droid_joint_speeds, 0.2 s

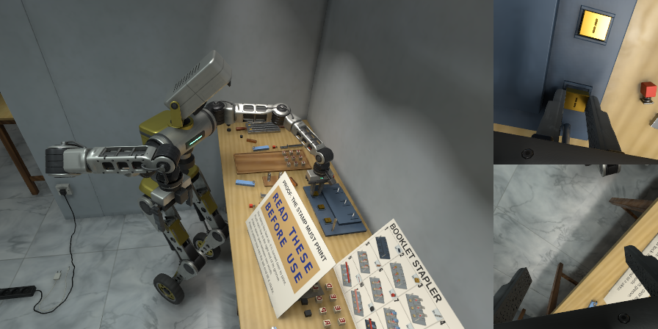R joints 3 123 20 112 129 -96 29, 317 -341 324, 0 0 -100, 0 100 0, 110. L joints 91 38 -107 63 98 -75 156, 561 296 40, 0 0 -100, -74 -67 -1, 25. Torso joints 368. Base. Camera 799 -759 1009, -39 67 -63, 85 53 4

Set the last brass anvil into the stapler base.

[0.00, 0.00, 0.00, 0.00, 0.00, 0.00, 0.00, 0.00, -0.04, -0.01, 0.00, -0.02, -0.01, 0.04, 0.00, 0.83, 0.000, 0.000, 0.000, 0.00]
